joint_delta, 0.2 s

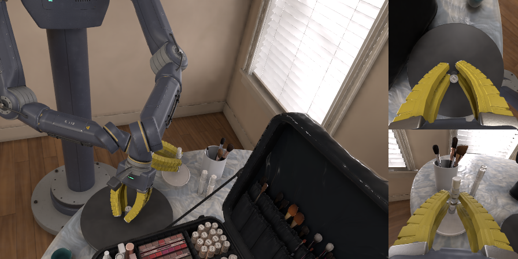R joints 26 3 -47 75 -131 22 -41, 642 184 806, 56 79 -24, 82 -58 0, 14. L joints 61 2 -68 48 -141 75 -36, 754 -51 793, 21 -29 -93, -81 -58 0, 12. Camera 1238 -258 1505, -63 50 -60, 52 84 16

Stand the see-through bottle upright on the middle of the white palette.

R501501498498505498498486 L499499500499500499500530
